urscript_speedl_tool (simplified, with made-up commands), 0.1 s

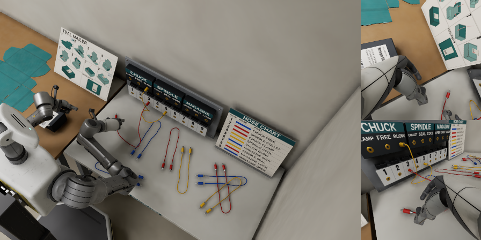R -243 1649 1041, -2 77 64, 100 0 3, 12, tips 16 31 122, 18 71 124, 7 47 80, -11 44 71. L -452 1584 1063, 84 54 5, 49 -71 -51, 11, tips 17 -31 122, 18 -70 123, 7 -47 80, -11 -43 71. Base. Camera 1715, 7 84 54, 100 -8 0

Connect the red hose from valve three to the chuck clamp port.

right: speedl(in_tool([-0.008, -0.007, 0.074, 0.00, 0.02, -0.02]), a=5)
right: rq_move(226)
right: set_thumb([0.000, 0.000, 0.000])
right: set_index([0.000, 0.000, 0.000])
right: set_middle([0.000, 0.000, 0.000])
right: set_ring([0.000, 0.000, 0.000])
left: speedl(in_tool([0.000, 0.000, 0.000, 0.00, 0.00, 0.00]), a=5)
left: rq_move(228)
left: set_thumb([0.000, 0.000, 0.000])
left: set_index([0.000, 0.000, 0.000])
left: set_middle([0.000, 0.000, 0.000])
left: set_ring([0.000, 0.000, 0.000])
set_base([0.000, 0.000, 0.00])
